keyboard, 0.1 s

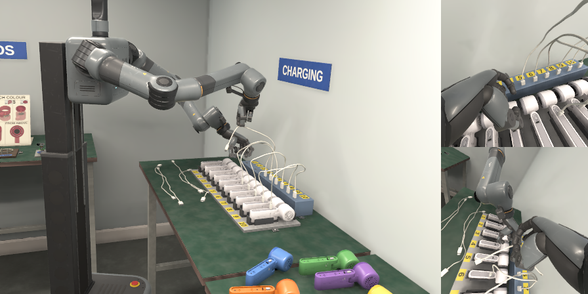R 97 336 1600, -9 100 -2, 2 3 100, 0, tips 18 46 107, 25 58 109, 6 45 64, -14 42 56. L 111 492 1690, 14 90 -41, -92 -4 -39, 16, tips 17 -24 108, 26 -69 109, 6 -44 74, -13 -40 66. Base. Camera 627, 1 25 97, 100 -5 0

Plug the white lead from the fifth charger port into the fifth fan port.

R> a1 f5 w3 q2 L> a11 r2 s10 k2 e2 j1
